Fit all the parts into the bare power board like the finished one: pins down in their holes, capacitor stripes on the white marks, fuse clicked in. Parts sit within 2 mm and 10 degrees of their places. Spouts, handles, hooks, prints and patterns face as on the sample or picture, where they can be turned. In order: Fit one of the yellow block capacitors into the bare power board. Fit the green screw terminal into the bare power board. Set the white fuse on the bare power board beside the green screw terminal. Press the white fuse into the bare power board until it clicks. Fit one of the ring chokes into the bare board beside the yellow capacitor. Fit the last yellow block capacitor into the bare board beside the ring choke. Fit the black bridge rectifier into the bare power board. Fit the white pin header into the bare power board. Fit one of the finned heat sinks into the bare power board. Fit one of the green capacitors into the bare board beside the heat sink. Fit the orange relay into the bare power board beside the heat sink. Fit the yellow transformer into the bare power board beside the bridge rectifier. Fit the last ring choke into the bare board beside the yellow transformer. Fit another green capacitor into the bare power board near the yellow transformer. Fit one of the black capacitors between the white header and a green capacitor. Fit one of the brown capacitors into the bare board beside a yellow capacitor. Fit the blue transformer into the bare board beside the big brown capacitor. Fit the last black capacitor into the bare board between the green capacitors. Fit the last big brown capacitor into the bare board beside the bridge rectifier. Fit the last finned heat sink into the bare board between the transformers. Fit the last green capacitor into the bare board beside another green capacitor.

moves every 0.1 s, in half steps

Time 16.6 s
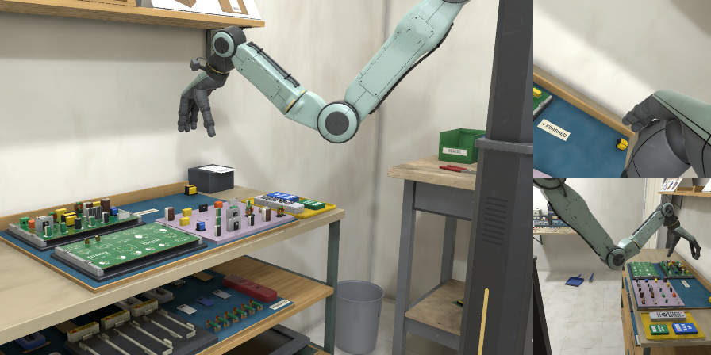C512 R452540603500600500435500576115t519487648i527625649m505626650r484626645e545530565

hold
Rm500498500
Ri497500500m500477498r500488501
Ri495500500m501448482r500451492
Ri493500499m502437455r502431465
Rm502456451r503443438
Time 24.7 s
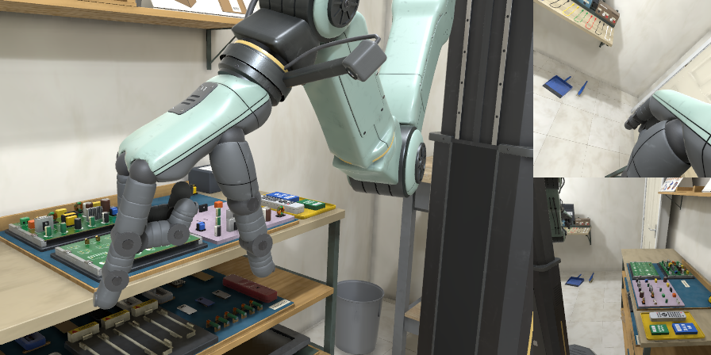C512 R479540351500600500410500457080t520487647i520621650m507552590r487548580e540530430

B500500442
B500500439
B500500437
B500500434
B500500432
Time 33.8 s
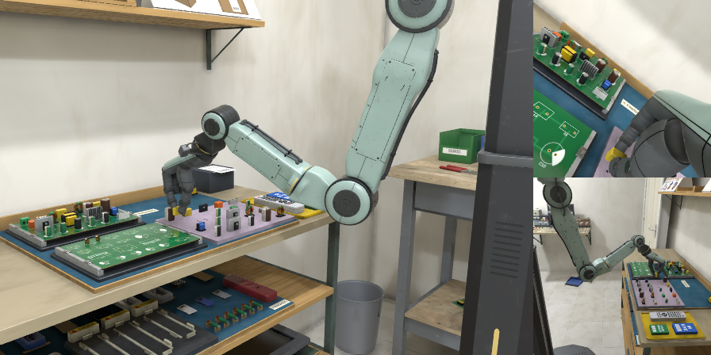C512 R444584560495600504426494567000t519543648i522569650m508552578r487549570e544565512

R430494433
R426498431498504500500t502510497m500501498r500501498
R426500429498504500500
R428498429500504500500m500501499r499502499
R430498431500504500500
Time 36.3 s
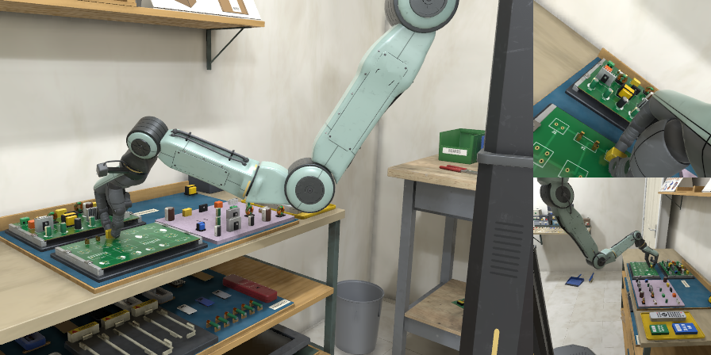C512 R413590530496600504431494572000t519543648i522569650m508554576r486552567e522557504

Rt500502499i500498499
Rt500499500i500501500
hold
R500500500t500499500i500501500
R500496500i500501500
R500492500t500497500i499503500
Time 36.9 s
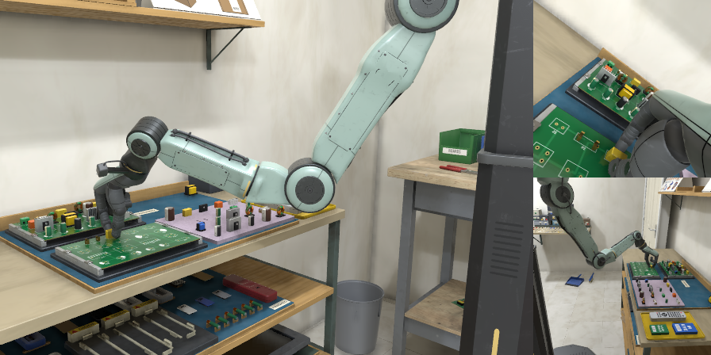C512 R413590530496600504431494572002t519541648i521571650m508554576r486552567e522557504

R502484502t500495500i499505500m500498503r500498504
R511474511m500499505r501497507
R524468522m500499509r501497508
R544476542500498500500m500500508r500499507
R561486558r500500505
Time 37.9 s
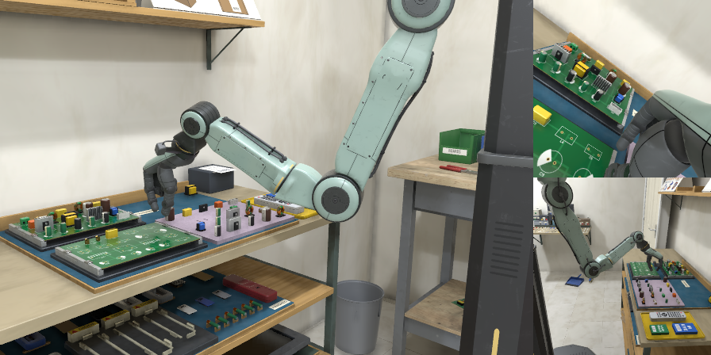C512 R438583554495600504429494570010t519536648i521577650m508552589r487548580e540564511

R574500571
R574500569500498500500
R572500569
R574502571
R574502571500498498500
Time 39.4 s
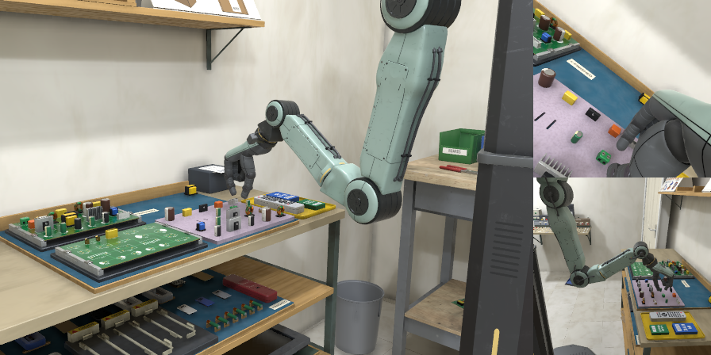C512 R482583596495600504426494567010t519535648i521577650m508552589r487548580e558567518

R500502500
R494508503
R486518505
R483534507
R485544507
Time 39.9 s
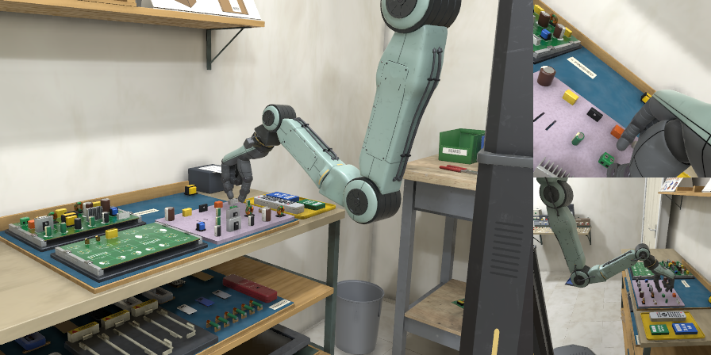C512 R480587597496600504426494567010t519535648i521577650m508552589r487548580e558567518

R492538503
R498524500t500501500i500499500
R500514498t501504500i501495500
R500506500
Rt500504500i500495500
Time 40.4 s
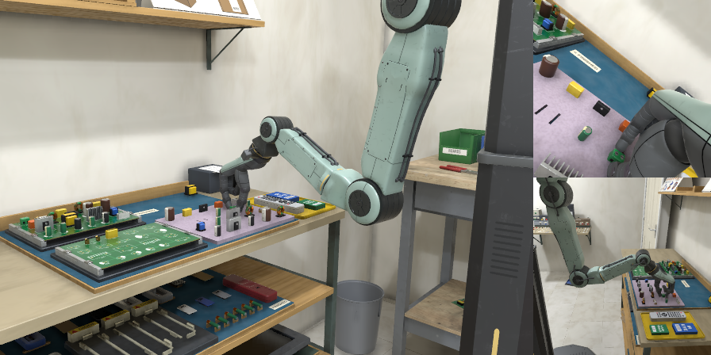C512 R479593597496600504426494567005t519538648i521573650m508552589r487548580e559568517

Rt500503500i500496500
R500500500t500503500i500495500
R500498500t500504500i500497500
R500490500t500501500
R498476498t500504499i501494498m500500498r500500498
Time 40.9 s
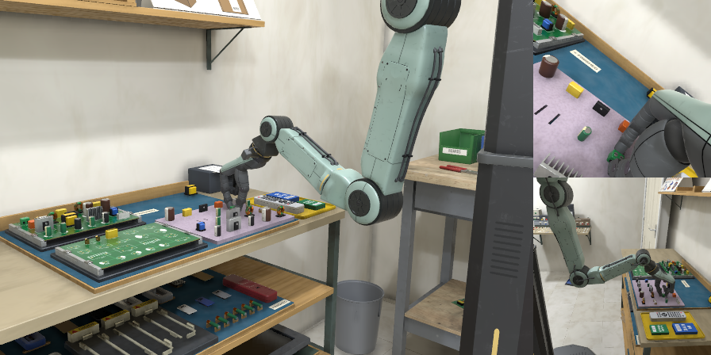C512 R479592597496600504426494567001t519540649i521570651m508552589r487548580e558568517

R489458489t501508497i502490496m500499496r500500496
R478446478500498500500t501510497i502490496
R460454458t501511497i501490497m500500496r500500496
R443470441m500500496r500500497
R432486432m500500496r500500497
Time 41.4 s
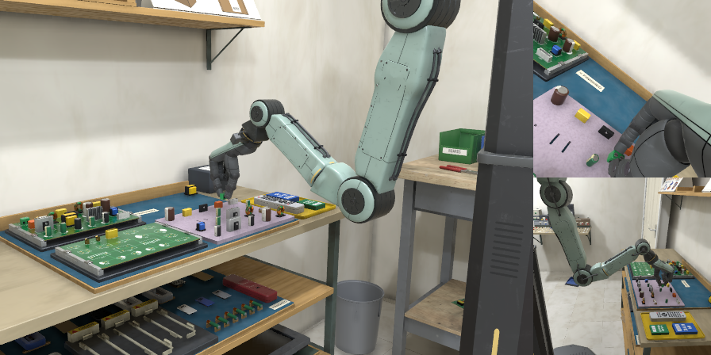C512 R470581589495600504426494567000t519541648i522568650m508552583r487549574e554567518

R428496427m500500496r500501497
R428500427
R430500427m500500496r500501497
R430500427
R430498427t502510497m500501498r500501497
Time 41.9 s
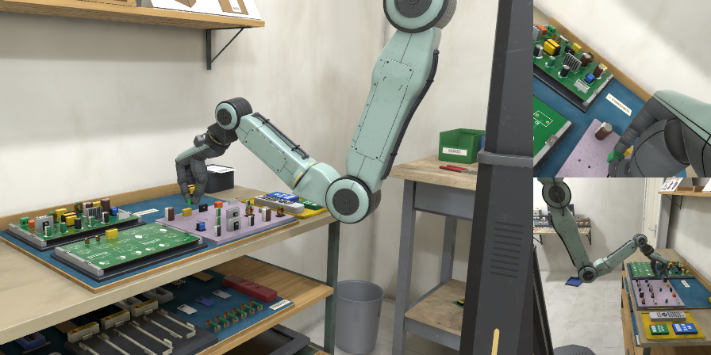C512 R451581569496600504426494567000t519541648i522568650m508552578r487550570e546566515

R431500425
R429500425m500502499r500502498
R428500427
R430498427
R430500427
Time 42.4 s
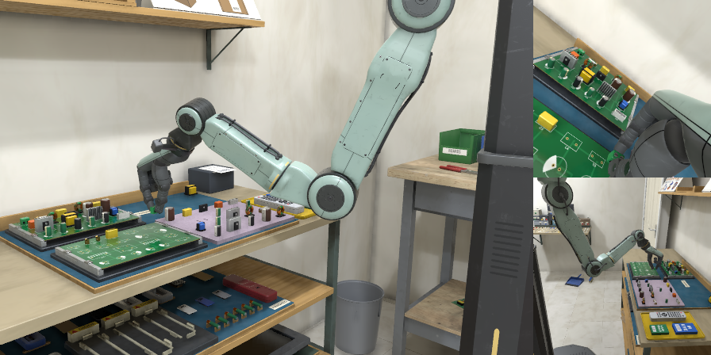C512 R431581548496600504426494567001t519541648i522568650m509554576r487552567e534562511

R430500427
R430500427
R430500427
R430500427
R430502427
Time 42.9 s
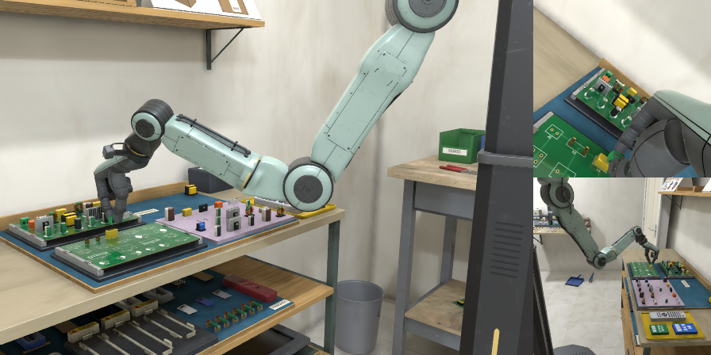C512 R412581528496600504426494567001t519541648i522568650m509554576r487552567e520556504

R432508430
R438512436
R454510452
R473508469
R487504487
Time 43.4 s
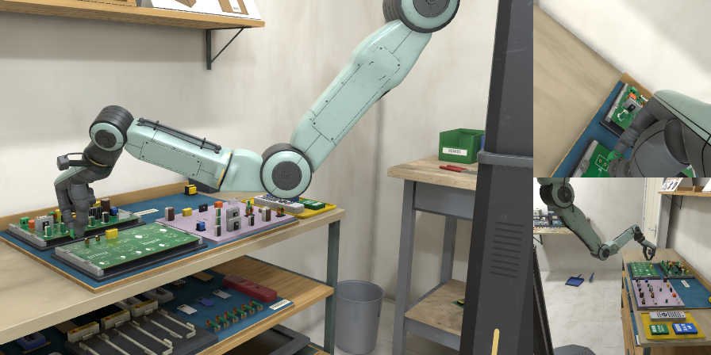C512 R397584513496600504426494567001t519541648i522568650m509554576r487552567e509548498

hold
hold
hold
hold
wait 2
R500498502
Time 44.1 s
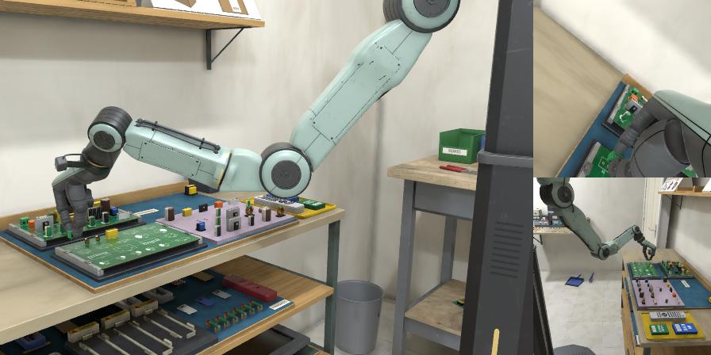C512 R397584513495600504426494567001t519541648i522568650m509554576r487552567e509548498

hold
hold
hold
R500504502500508500500
R500510502500514500500
R500514502500510500500
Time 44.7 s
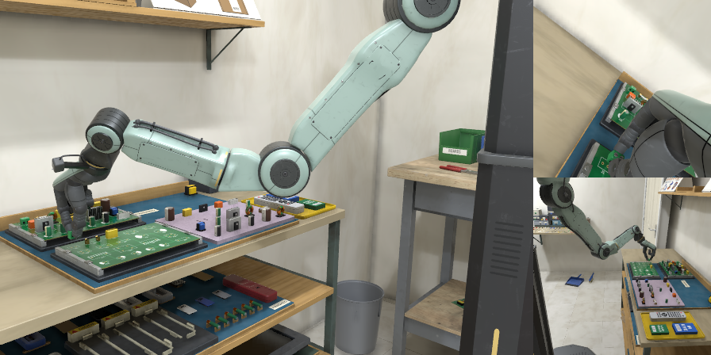C512 R397585513496600504429494571001t519541648i522568650m509554576r487552567e508547498

R498516502
R500516502
R500514500
R500512500t503510497
R500512500
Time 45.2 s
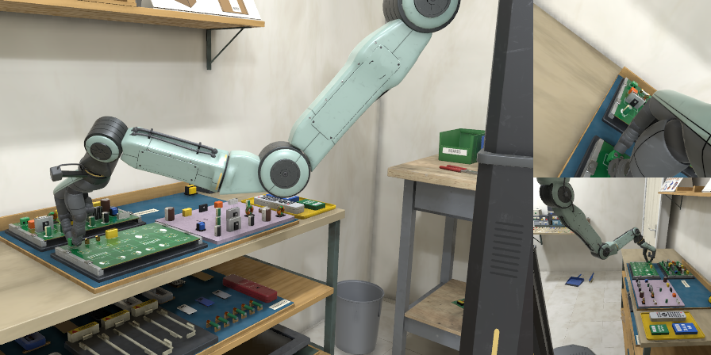C512 R396589513496600504430494572001t519541648i522568650m509554576r487552567e508548498

hold
R500502500
R500500500
hold
Rt501508498i501493498
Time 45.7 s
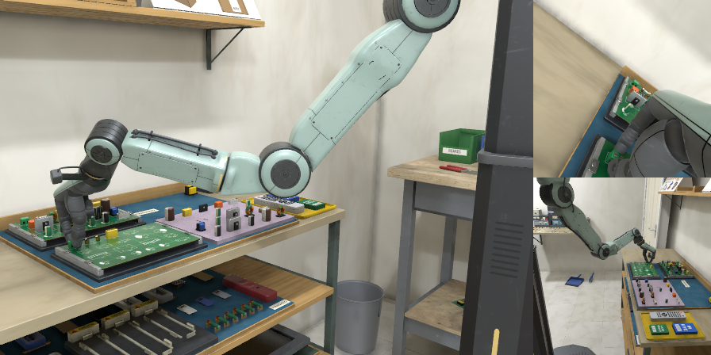C512 R397590513496600504430494572001t520541648i522568650m509554576r487552567e508548498

Rt500503499i500498499
R500502500t500499500i500501500
hold
Rt500499500
R500500500i500501500
R500498500t500497500i499503500
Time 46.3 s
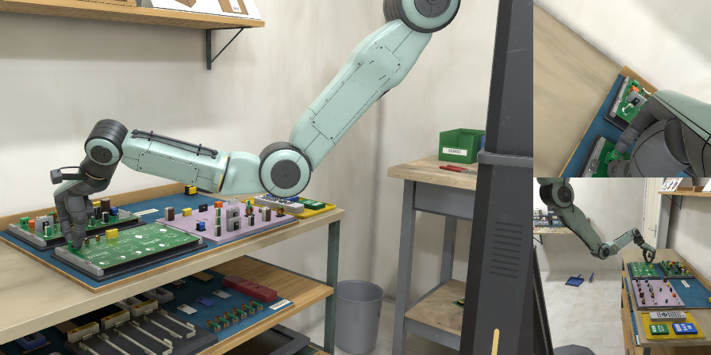C512 R397590513496600504430494572004t520539648i522570650m509554576r487552567e508548498

R500492500t500494500i499507499m500499503r500498504
R500484500t500496500i499506500m500499504r500497507
R500474500t500499500i500503500m500499509r500497508
R502470502t500502500m499500506r500499507
R511474509m499501505r500500505
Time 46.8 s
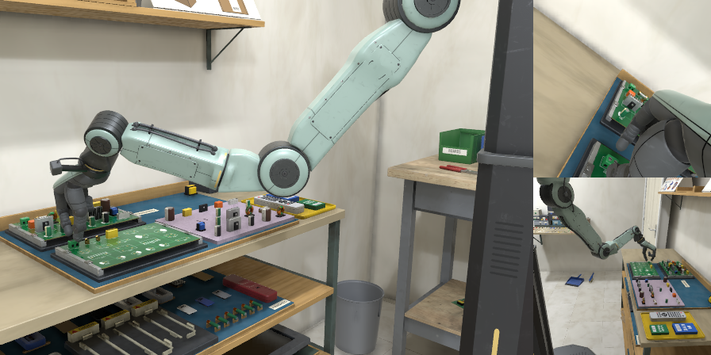C512 R397585513495600504430494572010t519535648i521576650m508553584r487548576e508547498

R526484520i500498500m500500505r500500504
R549494539i500499500
R571500555t500504499i500495499m500499501r500500499
R581500564500498500500t500501500i500499500m500500501r500500501
R584500566i500499500r500500501
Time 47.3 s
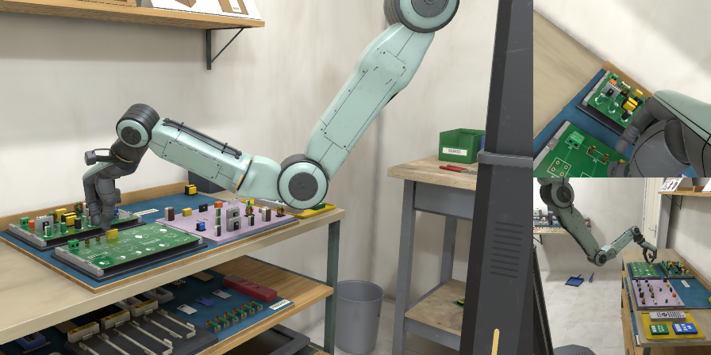C512 R411583525495600504430494571005t520539648i521573650m508552589r487549579e520556503

R584500566t500503499i500496499m500500499r500500499
R582502566502498498500t500501500i500501500m500500501r500500499
R582502566t500502500i500498500m499500500
R584500566t501504499i501495499m500500497r500500498
R584500566t500499501i500501501m500500501r500500501
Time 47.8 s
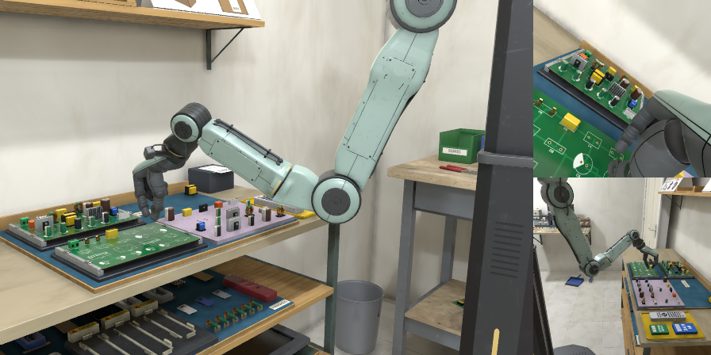C512 R434583543495600505429493570001t520541648i522570649m508553588r487549578e539564508

R585502564500498500500i499504501m500500501
R584502566m500500502
R582500566
R582500566
R584500566502498498500
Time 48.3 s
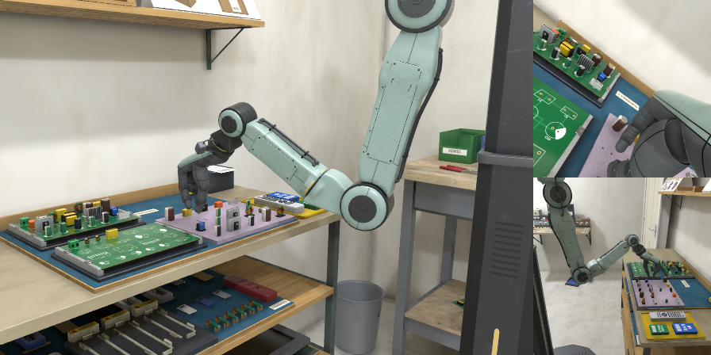C512 R458583561494600504428493569005t520538649i521573651m508553590r487549580e555568509

R584500566
R583500564
R582500566500500500500
R584502566
R584500566502498500500
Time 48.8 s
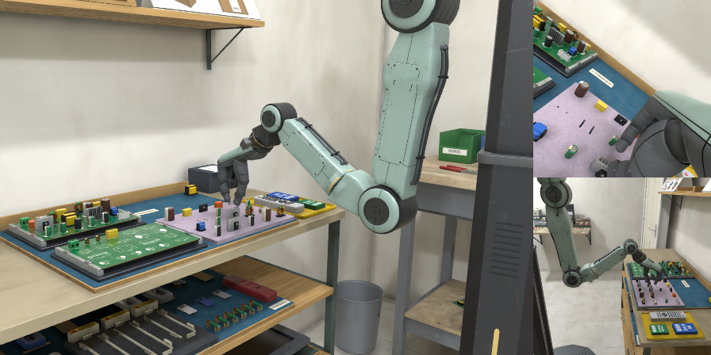C512 R481583579494600505427492568005t520538649i521573651m508553590r487549580e565569508

R583500564
R581500564
R575500559500500498500
R556500543
R534500527
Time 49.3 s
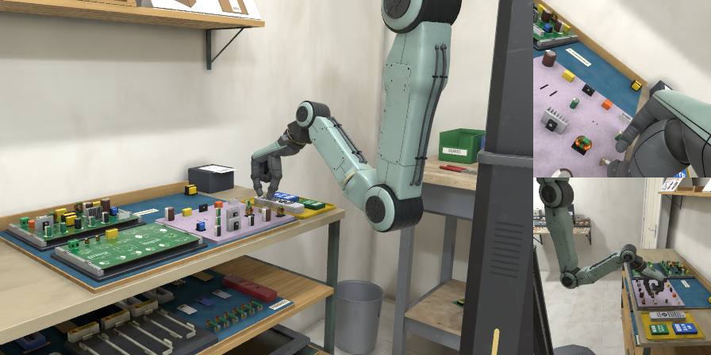C512 R501583595494600505426492567005t520538649i521573651m508553590r487549580e567569509

R515500511
R504500502
hold
hold
hold
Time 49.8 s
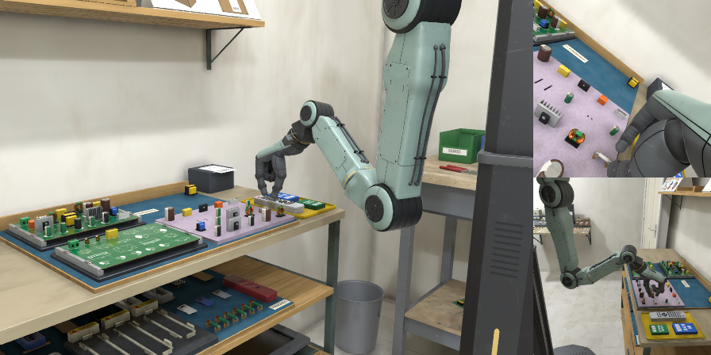C512 R503583597494600505427492567005t520538649i521573651m508553590r487549580e567569510

R494510503
R488520505
R484534505500498500500
R484542505
R492536503
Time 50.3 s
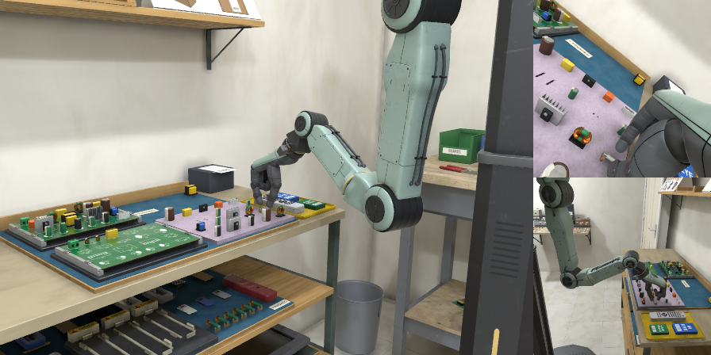C512 R500591598495600505426493567005t520538649i521573651m508553590r487549580e567569510

R498524502t500503500i501497500
R500514500t500507500i501494500
Ri501494500
R500502500t500506500i501494500
Rt500506500i501494500
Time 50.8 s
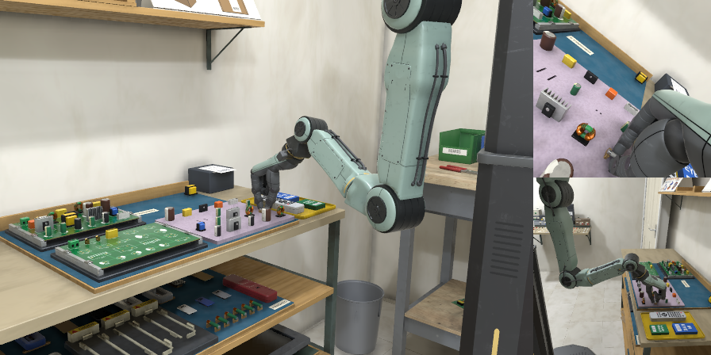C512 R500593598494600505426492567000t520544650i522567651m508553590r487549580e568569508

R500500500t500503499i500497499
R500498500t501507497i501493497m500500498r500500498
R500490500t501510496i501490496m500499496r500500496
R500478500t501510496i502489496
R498460498t501510497i502489496m500500496r500500496
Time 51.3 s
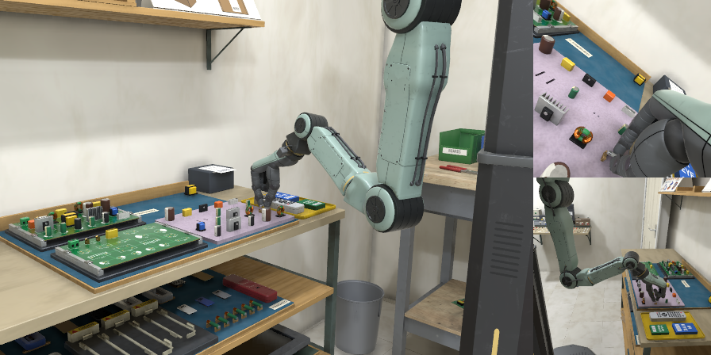C512 R500590598494600505426492567000t519546648i522566650m508552586r487549576e567569509

R491448493m500500496r500500497
R470456477m500500496r500500497
R450474459m500500496r500501497
R431488443
R418494434m500500496r500501497
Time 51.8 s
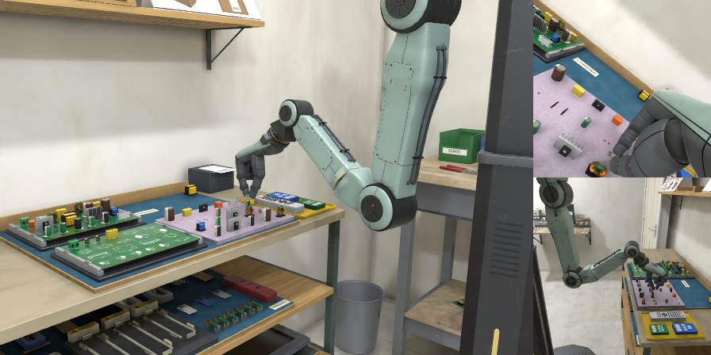C512 R487581588495600505426492567000t519546649i522566650m508552580r487550571e564569511

R412500432
R412502432t502511497m500501497r500501497
R414500430
R414498430
R414500430
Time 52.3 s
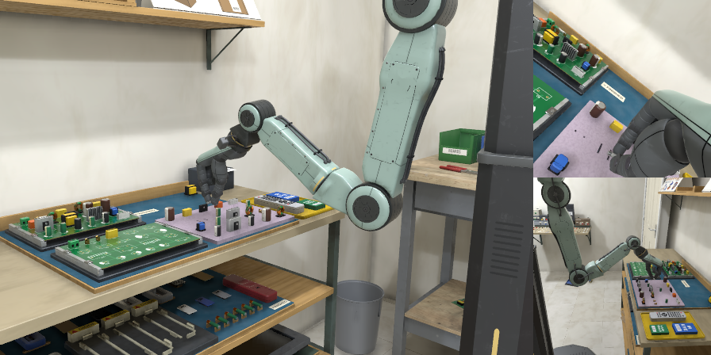C512 R463581568495600505426492567000t519546649i522566650m508553576r487551568e557568510

R414500430
R414500432
R414500432
R414500430
R414500430
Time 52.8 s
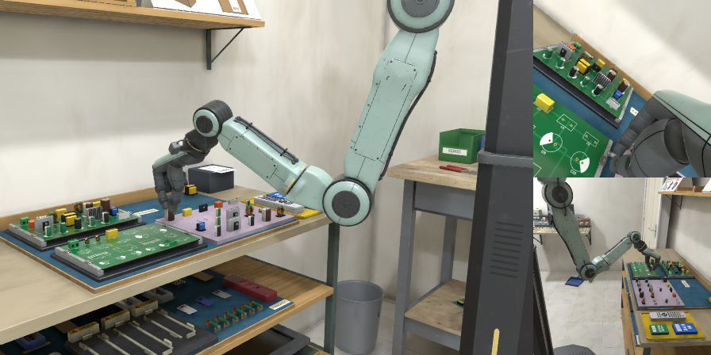C512 R439581549495600505426493567000t519546649i522566650m508553576r487551568e544565510

R414500430
R414500430
R416500430t503510497m500501499r500501500
R416502432
R418508434
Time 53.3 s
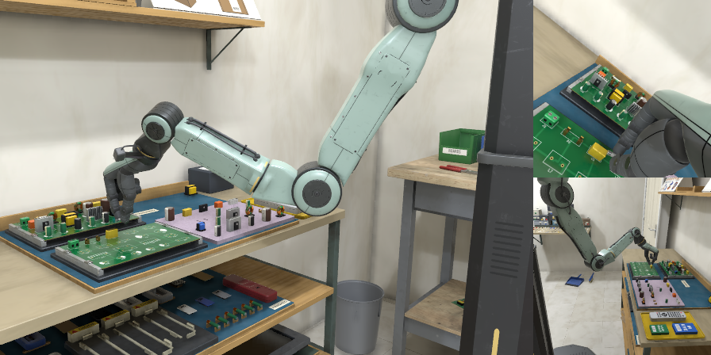C512 R416582530495600505426493567000t520546649i522566650m508554576r487552568e526559505

R423512439
R442512455
R465508471
R485502487
hold
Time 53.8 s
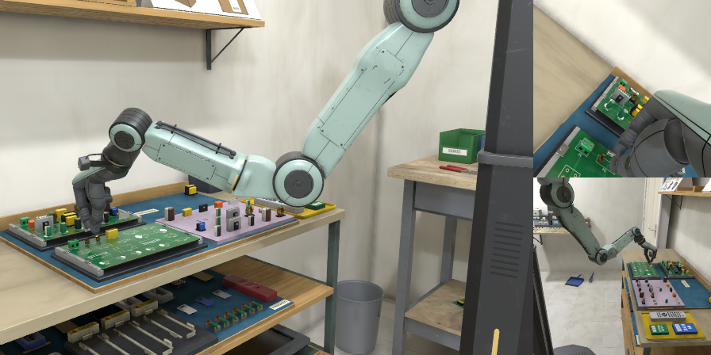C512 R404584521495600505426493567000t520546649i522566650m508554575r487552568e516553501

hold
hold
R500506502500516500500
R502510502500528500500
R502512500502520500500
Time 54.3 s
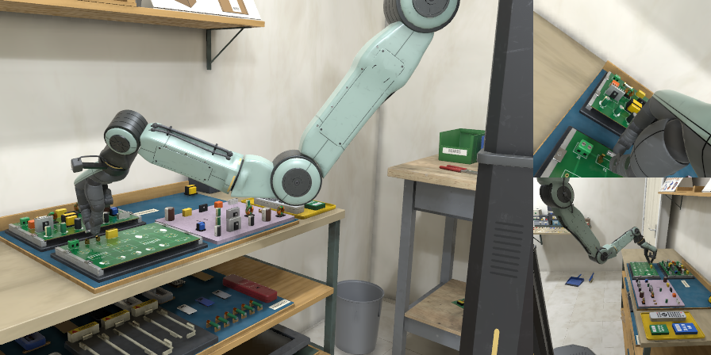C512 R405585521495600505434492574000t520546649i522566650m508554575r487552568e514552500

R502514498500508500500
R500514500500502500500
R500512502
R500510500
R500510500
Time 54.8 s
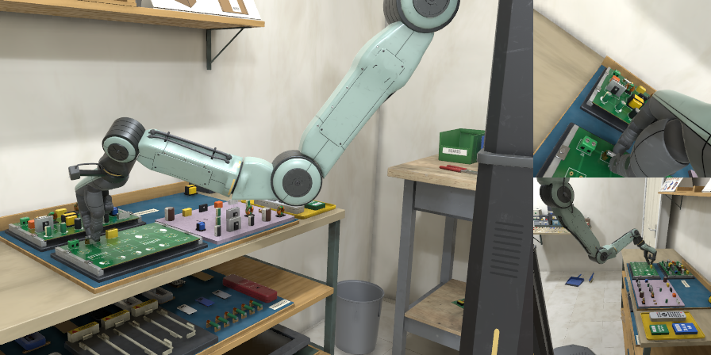C512 R405589521495600506436492577000t520546649i522566650m508554575r487552568e514552500

hold
hold
hold
R502502500t502508498i501492498
Rt501503499i500497499
Rt500499500i500500499
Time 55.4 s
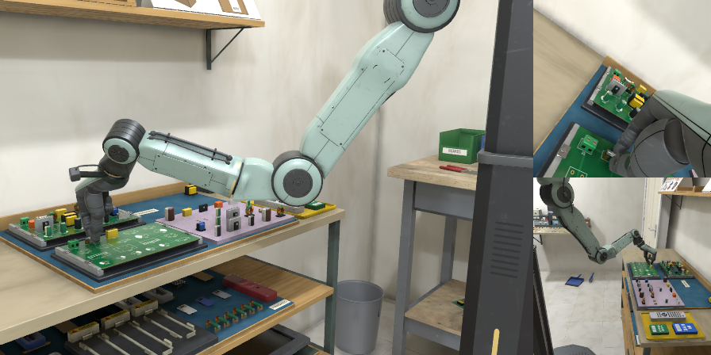C512 R405589521495600506436492577000t520546649i522567651m508554575r487552568e515552500

R500500500i500500499
Rt500499500i500500499
R500498500t500499500i500501500
R500490500t500497500i500503500
R500482502t500495500i499505500m500498503r500499503
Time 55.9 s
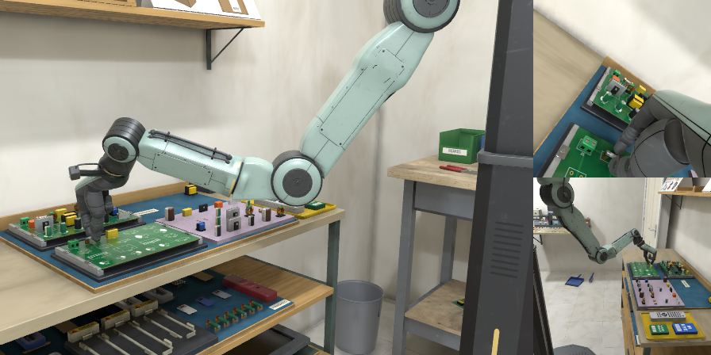C512 R405588521495600506436492577000t519543649i522570650m508554576r487552568e514552500

R493480507t500496500i499503500m500499505r500497507
R487484513t500498500m500499509r500497508
R485492515m500500508r500499507
R487500511r500500505
R494506503m500500503
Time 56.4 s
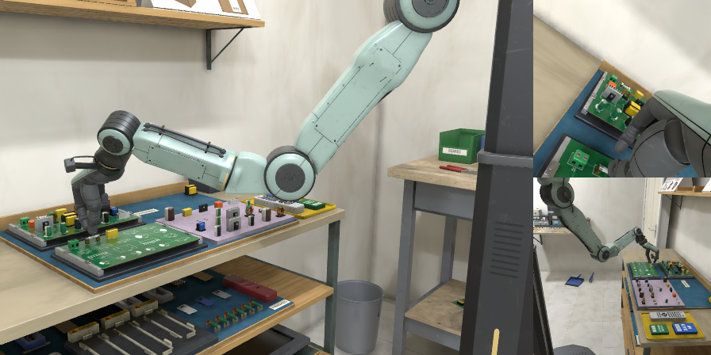C512 R402586524495600506436492577003t519540649i521572650m508552586r487549579e511550501

R500510500m500500503
R502514500r500500501
R500518500m500500502
R500524502
R500530502
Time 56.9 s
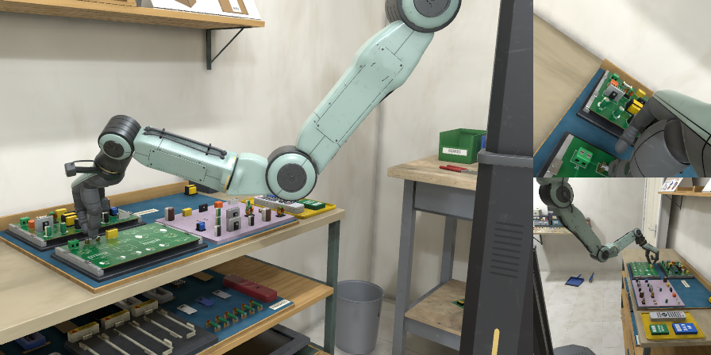C512 R402588524494600506436492577003t518540649i521572650m508552589r487549580e511550501

R500528502
Rt502500500
hold
hold
R500508504t503499501
R502492504
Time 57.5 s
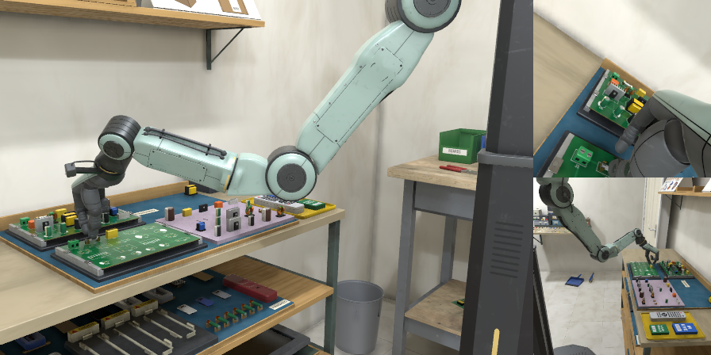C512 R402588524495600506436493577003t520540649i521572650m508552589r487549580e511550501

R502486504
R509480507
R532472519500498500500t499500500
R557468535t499499500i500502500
R576476551500498500500t499497500i500503500
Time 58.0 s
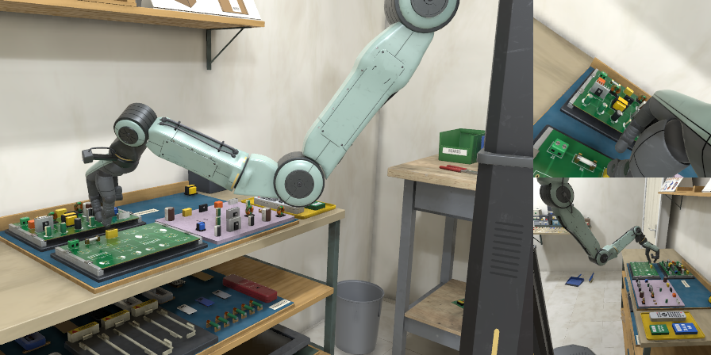C512 R410581530495600506435492576004t520539649i521573650m508552589r487549580e516554503

R587486560500496500500
R592494565500496500500
R592498565500496498500
R593500563500496498500
R593500563500496498500
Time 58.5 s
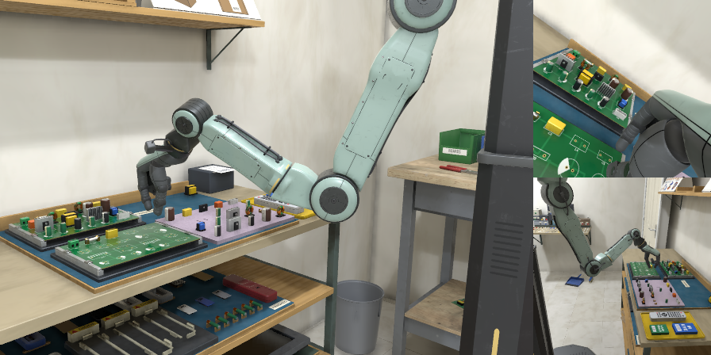C512 R436580547494600505432492573008t520537649i521575650m508552589r487549580e536563508

R593500563500496498500
R593500563500496498500
R593502563
R591502563500498498500
R591500563500496498500
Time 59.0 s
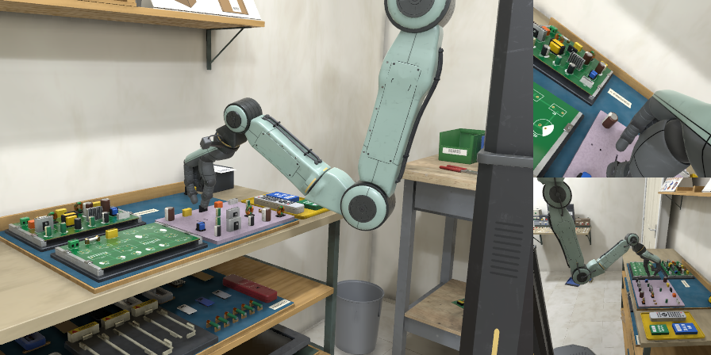C512 R461580564495600505430493571008t520537649i521575650m508552589r487549580e554568510

R591500563500496500500
R593502563500496500500
R591502561500496498500
R589504558
R581506556500498498500
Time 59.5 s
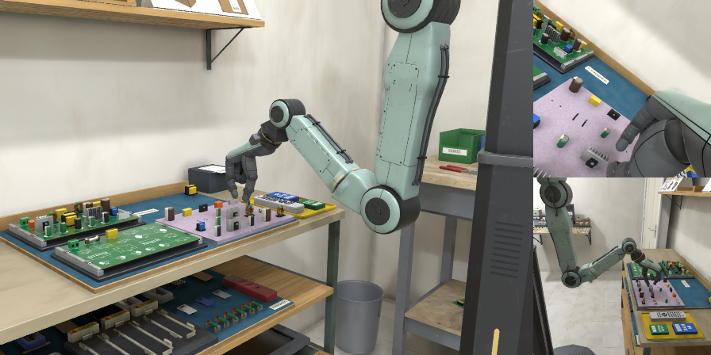C512 R486581581494600504427493568008t520537649i521575650m508552589r487549580e565569508

R560508542500498498500
R538506526
R517502512
hold
R500500500
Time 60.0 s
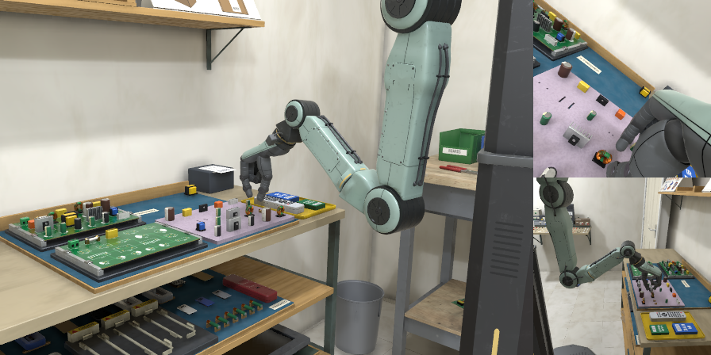C512 R493582586495600504426493567008t520537649i521575650m508552589r487549580e567569507

hold
R498502502
R486508505500498500500
R477518508
R483532507
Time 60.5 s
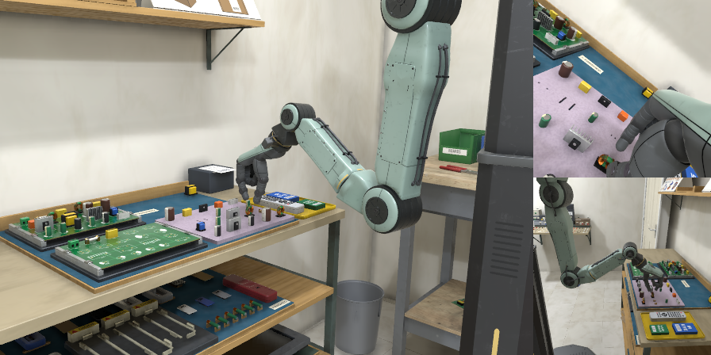C512 R491584587495600504426494567008t520537649i521575650m508552589r487549580e566569508

R494542503
R500538500
R500524498t500503500i500499500
R500512498t500507500i500495500
R500506500
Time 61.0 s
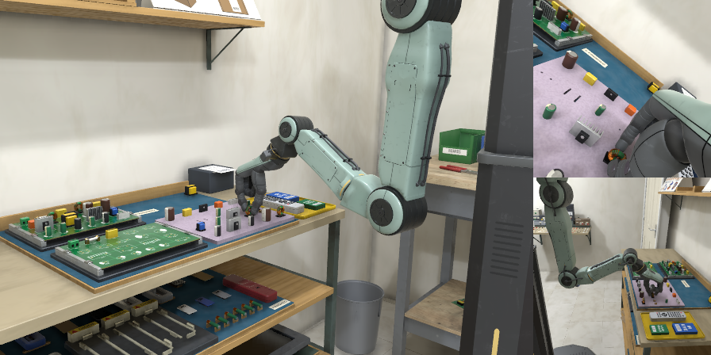C512 R490592587495600504426493567002t520541649i521572650m508552589r487549580e568569506

Rt499506500i500495500
Rt500503500i501495500
R500498500t500504499i500497499
R500496500t501507497i501493497m500500497r500500497
R500490500t501511496i501491496m500499496r500500496
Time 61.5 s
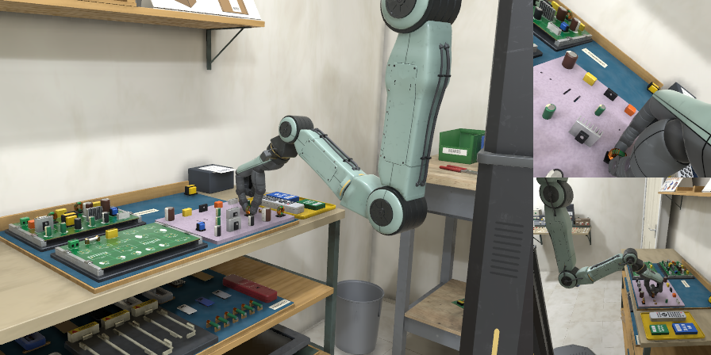C512 R490591587495600504426493567000t520544649i521570650m508552588r487549578e568570506

R500478500m500500496
R496458498i501491497m500500496r500500497
R491442493m500500496r500500497
R470444479m500500496r500500497
R447456465m500500496r500501497
